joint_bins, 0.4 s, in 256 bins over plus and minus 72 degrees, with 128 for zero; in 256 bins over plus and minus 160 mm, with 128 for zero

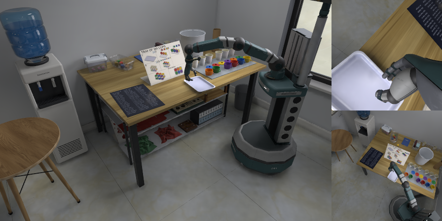R joints 6 57 45 78 -35, 678 -73 842, -53 -29 -80, 69 39 -61, 35, tips 15 24 124, 21 70 126, 4 77 126. Torso joints 477. Base. Camera 919 1622 1678, 0 -83 -56, -100 3 -4

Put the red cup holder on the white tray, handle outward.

140 99 176 112 89 82 128 126 128 128 129 128 128 124 128 128 128 128 128
